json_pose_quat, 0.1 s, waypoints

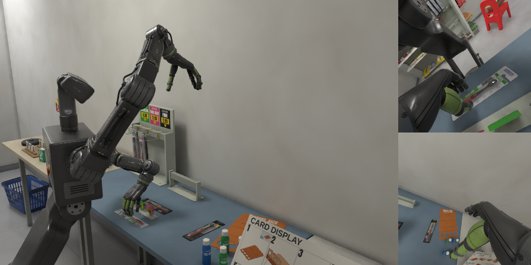R 440 -119 651, 0 0 -100, 100 0 0, 96, tips 15 -12 123, 21 106 124, 4 106 125, -13 107 122, -28 104 102. L 286 143 45, 1 0 -100, 98 22 1, 31, tips 15 -24 125, 21 -70 125, 4 -70 126, -12 -70 122, -27 -72 109. Base. Camera -167 -1473 863, 43 86 -26, 89 -45 -1
{"right": {"position": [0.440, -0.119, 0.651], "rotation": [0.001, -0.708, -0.707, 0.001], "gripper": 0.096, "thumb": [0.015, -0.012, 0.123], "index": [0.021, 0.106, 0.124], "middle": [0.004, 0.106, 0.125], "ring": [-0.013, 0.107, 0.122], "little": [-0.028, 0.104, 0.102]}, "left": {"position": [0.286, 0.143, 0.045], "rotation": [0.004, 0.625, 0.781, 0.003], "gripper": 0.031, "thumb": [0.015, -0.024, 0.125], "index": [0.021, -0.070, 0.125], "middle": [0.004, -0.070, 0.126], "ring": [-0.012, -0.070, 0.122], "little": [-0.027, -0.072, 0.109]}, "base": [0.000, 0.000, 0.000]}

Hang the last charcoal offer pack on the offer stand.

{"left": {"position": [0.284, 0.142, 0.025], "rotation": [0.005, 0.625, 0.780, 0.002], "gripper": 0.032, "thumb": [0.015, -0.023, 0.125], "ring": [-0.012, -0.071, 0.122]}, "base": [0.000, 0.001, 0.000]}
